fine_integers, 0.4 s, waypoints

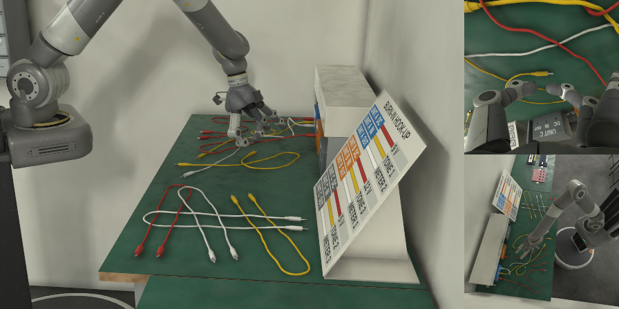R 615 -95 41, 15 -19 -97, 91 42 6, 15, tips 0 -20 158, 30 125 157, 0 18 160, -30 124 157. Base. Camera -120 -1391 560, 43 83 -35, 89 -46 0
61453,-9475,4079,15769,24407,-1147,1515,0,-2041,15807,3034,12488,15683,0,1804,16018,-3034,12449,15669,0,0,0

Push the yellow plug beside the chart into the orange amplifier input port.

60943,-9609,3974,8966,26840,-482,1517,0,-2059,15812,3034,12480,15691,0,1844,16009,-3034,12434,15683,12,0,-2
